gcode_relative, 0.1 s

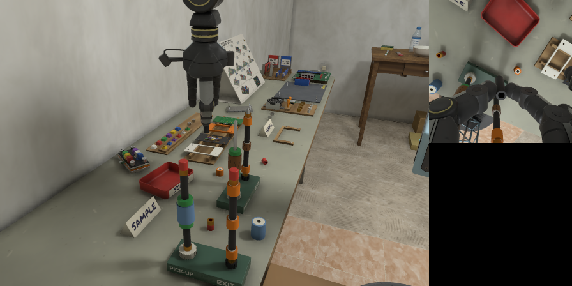R 623 232 218, 4 -4 -100, 63 -77 5, 8, tips 0 -16 176, 30 95 177, 0 15 178, -30 98 176. Camera 180 830 499, 51 -74 -43, -82 -57 0

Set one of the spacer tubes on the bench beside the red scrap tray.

G91 G1 X-0.2 Y0.3 Z-22.5 A0.0 B0.0 C0.0 S0.0
